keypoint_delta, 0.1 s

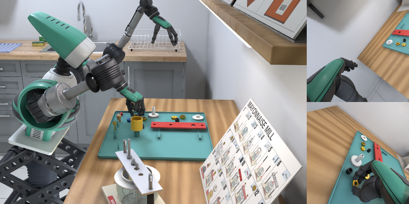R -81 617 1508, 0 100 1, 98 0 -22, 12, tips 15 32 124, 24 60 125, 6 59 125, -10 40 62, -21 39 55. L 53 347 1834, 0 100 1, -92 -1 39, 96, tips 15 12 123, 21 -106 124, 4 -106 125, -13 -107 122, -28 -104 102. Base. Camera 640, 0 35 94, 100 0 0

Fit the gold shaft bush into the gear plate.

R500500500512500497488500503t501509497i499495498m500495498r500500498l500500499 L500500500
